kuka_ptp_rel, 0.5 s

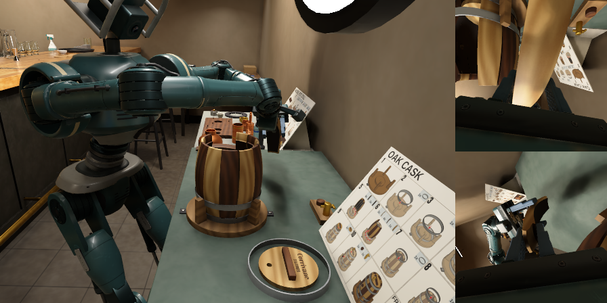R joints 102 3 -101 71 -28 44 30, 448 211 274, -21 81 -55, 13 -53 -84, 20. L joints 53 91 -62 114 147 -40 -82, 433 274 216, 42 -80 -43, 90 40 14, 50. Torso joints 379. Base. Camera 784 -668 531, -45 82 -36, 87 50 4

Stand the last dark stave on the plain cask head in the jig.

R: PTP_REL {A1 0.09, A2 0.03, A3 -0.03, A4 0.18, A5 -0.02, A6 -0.13, A7 0.09}
R: GRIP(0.2)
L: PTP_REL {A1 0.20, A2 3.31, A3 0.12, A4 -0.17, A5 3.72, A6 -2.45, A7 -2.92}
L: GRIP(66.3)
